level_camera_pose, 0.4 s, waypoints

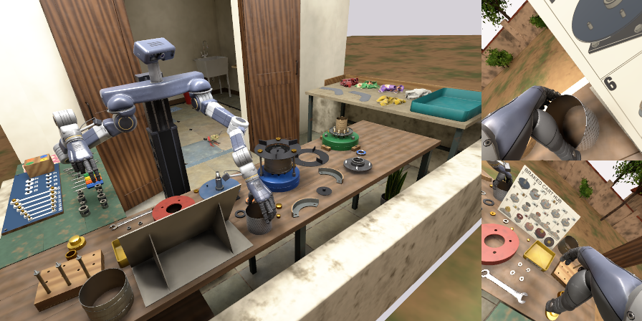R -628 490 914, 0 100 0, 59 0 -81, 84, tips 15 -3 124, 24 96 126, 6 97 125, -10 40 66, -21 40 59. L 11 708 870, 0 100 1, -55 -1 83, 96, tips 16 18 120, 21 -108 123, 4 -100 125, -12 -97 122, -27 -94 107. Base. Camera 782, -4 47 88, 100 9 0
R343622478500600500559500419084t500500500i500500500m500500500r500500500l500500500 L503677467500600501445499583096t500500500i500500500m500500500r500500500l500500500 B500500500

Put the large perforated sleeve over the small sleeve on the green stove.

R343622478500600500559500419085l500500499 L503676468500600501445499583091t499491502i500511504m500508500l499497498
